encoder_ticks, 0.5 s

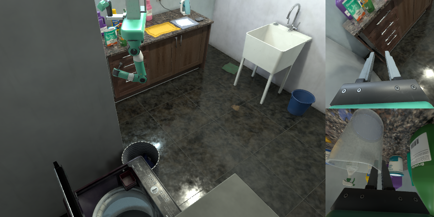R joints 87 35 88 -153 85 143, 139 -745 137, 49 -53 -70, 69 72 -7, 9. L joints 5 -16 130 -118 100 -93, 202 6 78, 11 -86 -50, -92 9 -37, 32. Torso joints 295. Base. Camera -236 1907 1406, 0 -72 -70, -100 0 0
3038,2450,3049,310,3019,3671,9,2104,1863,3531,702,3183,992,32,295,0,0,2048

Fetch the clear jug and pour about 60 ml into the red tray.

3060,2361,3170,273,3019,3727,0,2103,1863,3531,702,3182,992,32,295,0,0,2048
